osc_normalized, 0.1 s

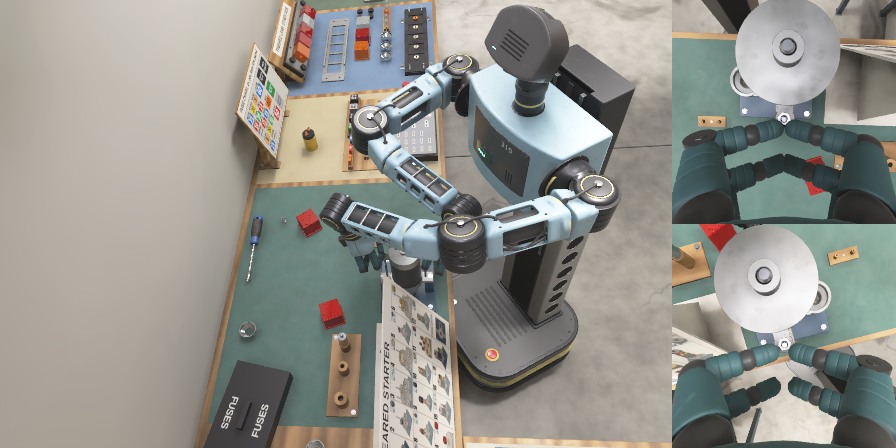R 329 50 954, 22 -21 -95, -69 -72 0, 7, tips 19 -12 109, 19 12 110, -19 11 109, -19 -11 109. L 450 -24 953, -28 14 -95, 47 88 0, 0, tips 19 8 109, 19 -8 109, -19 -4 107, -19 5 107. Base. Camera 696 677 2124, -14 -59 -80, -89 42 -16

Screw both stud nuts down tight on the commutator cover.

[-0.004, -0.007, -0.002, 0.002, 0.000, 0.094, 0.87, 0.000, 0.000, 0.000, 0.000, 0.000, 0.000, 0.000, 0.000, 0.000, 0.000, 0.000, 0.000, 0.000, 0.000, 0.000, 0.000, 0.000, 0.000, 1.00, 0.000, 0.000, 0.000, 0.000, 0.000, 0.000, 0.000, 0.000, 0.000, 0.000, 0.000, 0.000, 0.000, 0.000, 0.000]
